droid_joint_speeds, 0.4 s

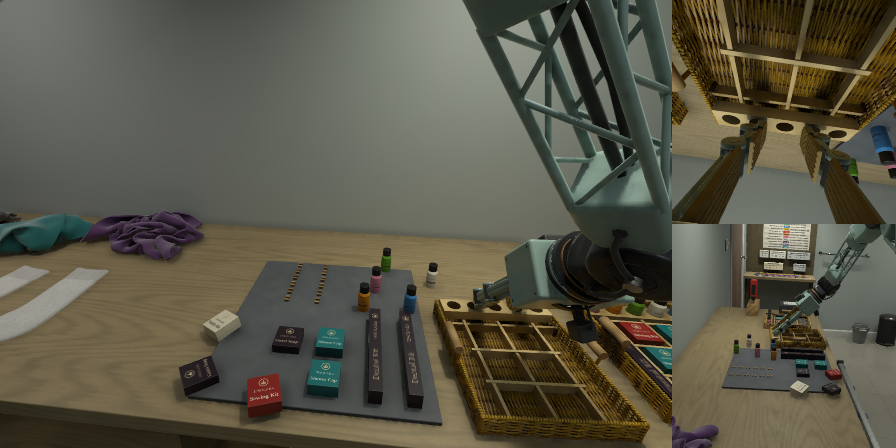R joints 70 55 83 64 49 59, 578 -837 61, 71 5 -71, -7 100 0, 52. Torso joints 59. Base. Camera 7 -571 442, 92 9 -39, 10 -99 2

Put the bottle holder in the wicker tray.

[0.00, 0.03, 0.00, 0.02, -0.01, -0.03, 0.76, 0.000, 0.000, 0.000, 0.000]
